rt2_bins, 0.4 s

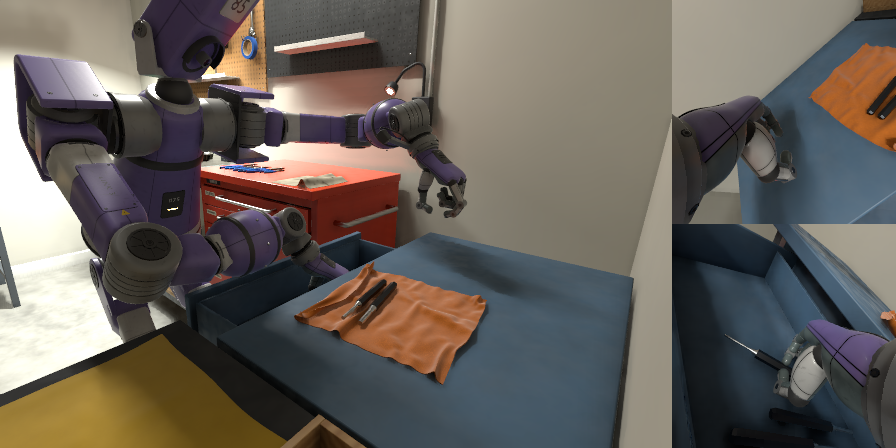R 383 180 739, 0 -1 -100, 76 65 -1, 1, tips 18 34 106, 19 56 108, 6 44 64, -10 42 57. L 559 306 962, 0 0 -100, -99 14 0, 15, tips 17 -25 106, 17 -68 108, 7 -44 75, -10 -40 66. Base. Camera 865 -380 1156, -62 73 -28, 76 65 1

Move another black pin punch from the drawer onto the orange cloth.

0 120 121 171 127 130 94 255 128 129 128 128 125 128 128 128 128 128 129 127 128 128 128 128 128 128 213 128 128 128 128 128 128 128 128 128 128 128 128 128 128 128
